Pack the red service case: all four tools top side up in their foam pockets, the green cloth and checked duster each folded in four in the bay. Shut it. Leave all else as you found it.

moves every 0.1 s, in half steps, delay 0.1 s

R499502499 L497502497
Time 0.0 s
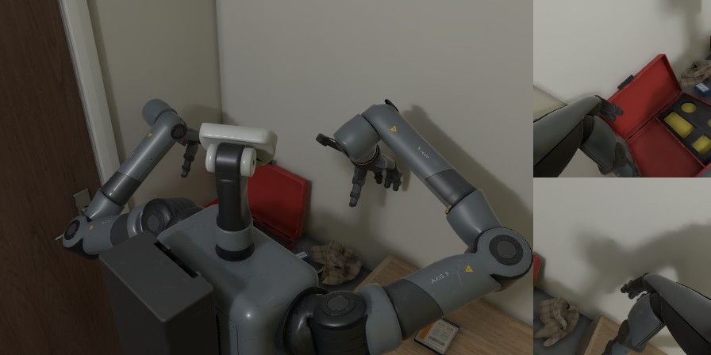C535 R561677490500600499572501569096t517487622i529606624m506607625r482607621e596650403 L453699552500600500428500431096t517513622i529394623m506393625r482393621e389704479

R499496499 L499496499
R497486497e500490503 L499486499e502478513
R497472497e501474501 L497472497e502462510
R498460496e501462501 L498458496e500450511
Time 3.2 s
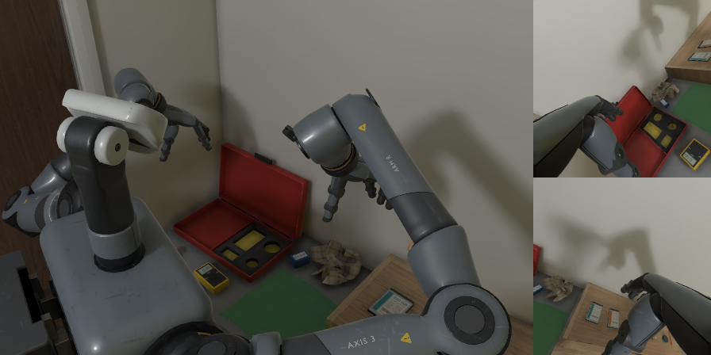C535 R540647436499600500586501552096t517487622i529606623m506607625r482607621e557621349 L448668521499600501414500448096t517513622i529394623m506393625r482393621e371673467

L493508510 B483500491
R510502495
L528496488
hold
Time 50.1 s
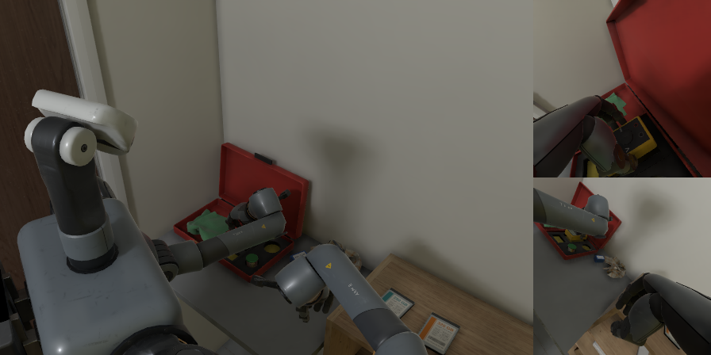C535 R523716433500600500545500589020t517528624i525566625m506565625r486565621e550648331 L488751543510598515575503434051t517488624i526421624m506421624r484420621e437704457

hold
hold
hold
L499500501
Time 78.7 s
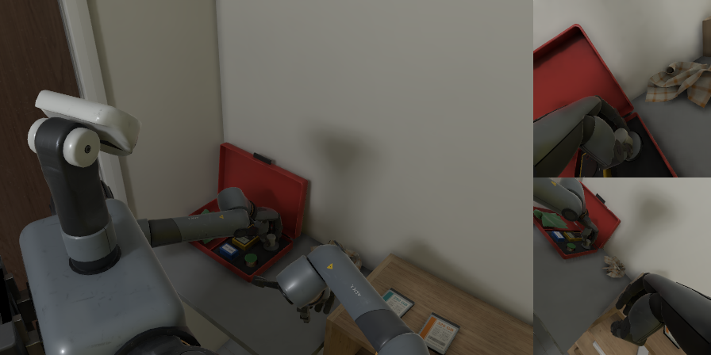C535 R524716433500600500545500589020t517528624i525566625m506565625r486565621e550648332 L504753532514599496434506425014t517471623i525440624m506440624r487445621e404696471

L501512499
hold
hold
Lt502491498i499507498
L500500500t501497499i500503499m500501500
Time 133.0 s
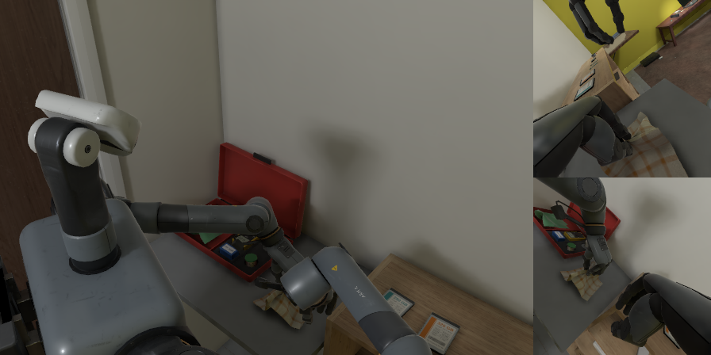C535 R525716432500600500544500590020t517528623i525565624m506565624r486565621e550647330 L514744477502600500420501560002t515470624i524452624m506451625r487453621e409688480

L462420514500492500500
L454428517501492501500
L457442514500492503500
L469460510499494501500
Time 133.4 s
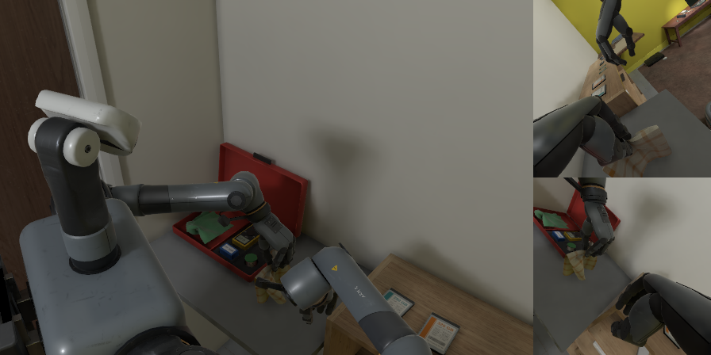C535 R525716432500600500544500590020t517528623i525565624m506565624r486565621e550647330 L505726480501600501417500555002t515470624i524452624m506451625r487453621e399680484

L486482503i500503499
hold
hold
hold
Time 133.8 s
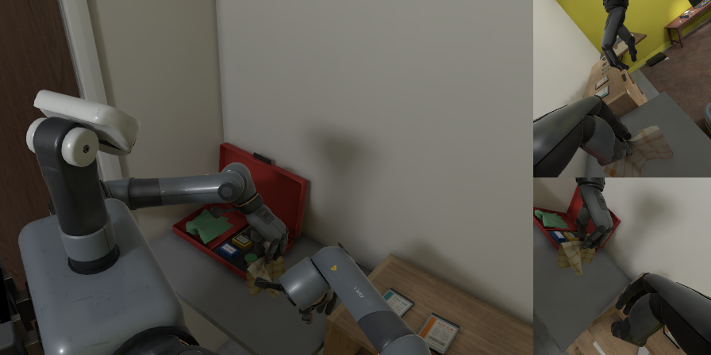C535 R525716432500600500544500590020t517528623i525565624m506565624r486565621e550647330 L502722481501600500416501554002t515470624i524451624m506451625r487453621e395677484

hold
hold
L499502501
L494502503
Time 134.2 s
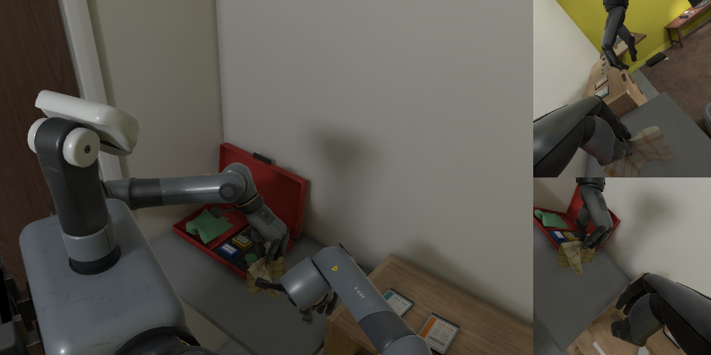C535 R525716432500600500544500590020t517528623i525565624m506565624r486565621e550647330 L502722481501600500416501554002t515470624i524451624m506451625r487453621e395677484

hold
hold
hold
hold
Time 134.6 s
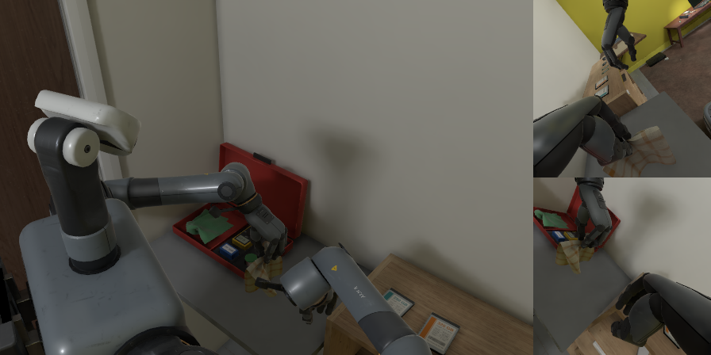C535 R525716432500600500544500590020t517528623i525565624m506565624r486565621e550647330 L501722481501600500416501554002t515470624i524451624m506451625r487453621e394677484

L494500521500490500500
L486498547500478500500
L476496573500466497500
L470496592498458496500
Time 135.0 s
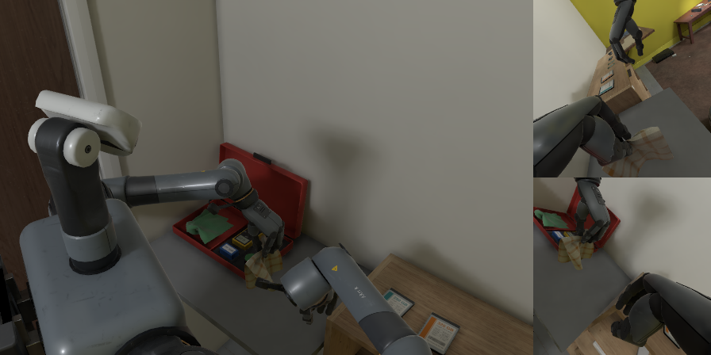C535 R525716432500600500544500590020t517528623i525565624m506565624r486565621e550647330 L499722488501600500410501544002t515470624i524451624m506451625r487453621e392676484

L466494605500452494500
L467494609501450496500
L469494610500450497500
L469494610501450496500t503487497
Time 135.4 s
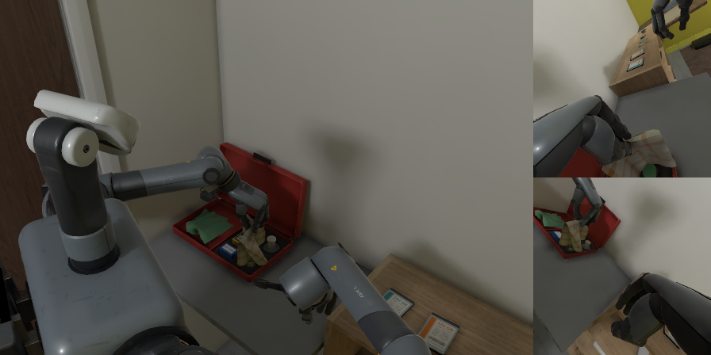C535 R524716432500600500544500590020t517528623i525565624m506565624r486565621e550647330 L491720511505600500401504509002t515469624i524451624m506451626r487453621e384675481

L466498610503450494500
L466502607504450490500
L466508605509450487500
L466512605514450485500
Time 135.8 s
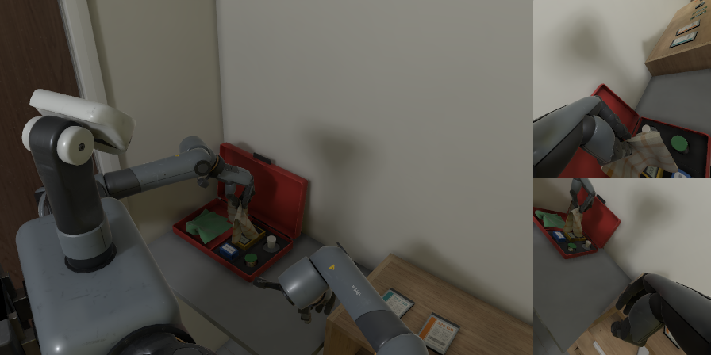C535 R524716432500600500544500590020t517528623i525565624m506565624r486565621e550647330 L482719536510599504405511472002t514469624i524451624m506451626r487453621e382676478

L466514602515452484500
L470516600515452481500
L475520597516452482500
L479526590516456485500
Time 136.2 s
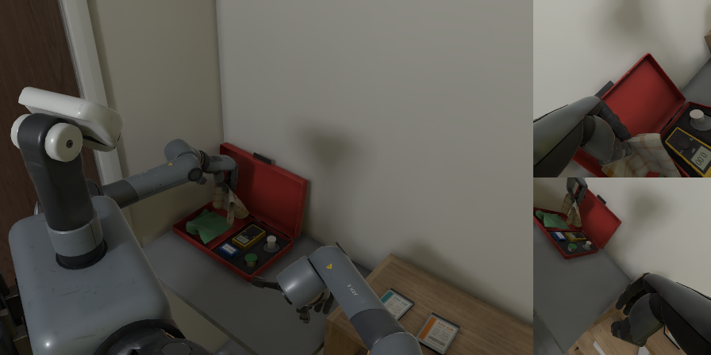C535 R523716432500600500544500590020t517528623i525565624m506565624r486565621e550646328 L473722560520596519424527441002t514469624i524451624m506451626r487453621e384684474

L491542563514470491500
L498558534508482497500
L489558498506490503500
L473552467506492505500
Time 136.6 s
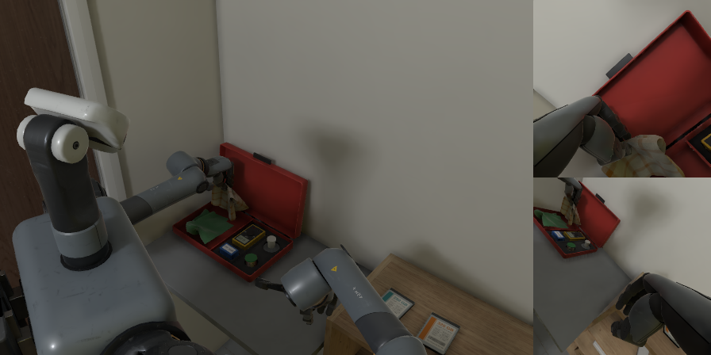C535 R525716432500600500544500590020t517528623i525565624m506565624r486565621e550646328 L470731572520593530438536430002t514469624i524451624m506451626r487453621e394693470

L467546453505494507500
L467546450499494510500
L470548456493494513500
L474552460492494514500
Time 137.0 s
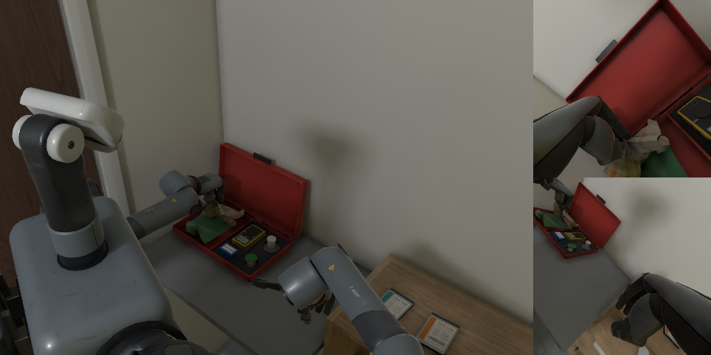C535 R524716432500600500544500590020t517528623i525565624m506565624r486565621e550646328 L462741563513594532440532427002t514469624i524451624m506451626r487453621e392700459

L479552464493496513500
L480548468495498509500
L481544474499500504500
L484538479503500500500
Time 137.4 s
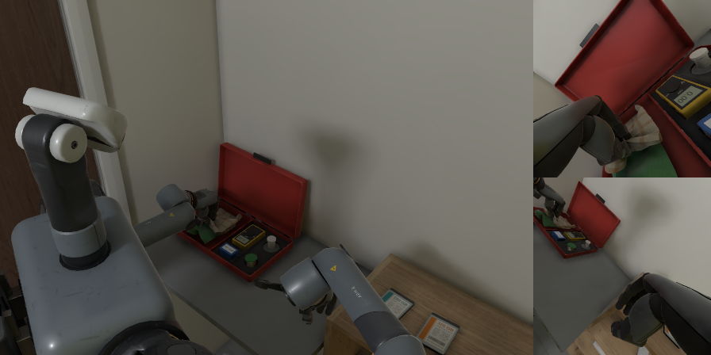C535 R525716432500600500544500590020t517528623i525565624m506565624r486565621e550646328 L456751555505596528439525424002t514469624i524451624m506451626r487453621e390702452

L492524488
hold
hold
hold
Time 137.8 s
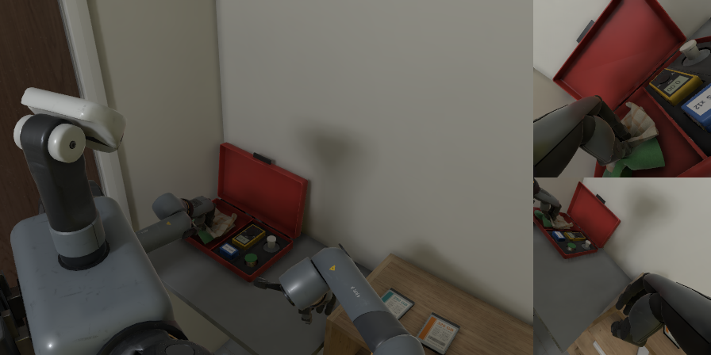C535 R524716432500600500544500590020t517528623i525565624m506565624r486565621e550646328 L454755553505596529440526425002t514469624i524451624m506451626r487453621e389703448

hold
L506502500
hold
hold
hold
